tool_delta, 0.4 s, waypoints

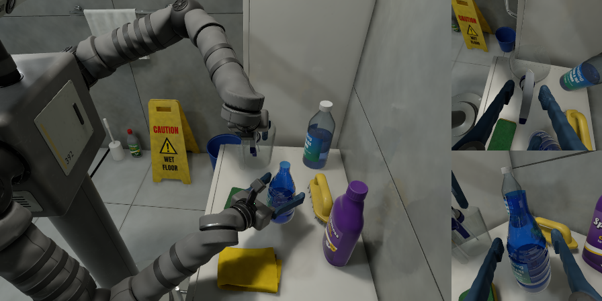R 127 598 522, 68 26 69, 71 0 -70, 95. L 56 516 666, 15 78 61, 98 -6 -16, 50. Camera 711, -3 65 76, 100 5 0

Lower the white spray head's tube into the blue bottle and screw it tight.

R501500501500500500500 L500500500500499500460
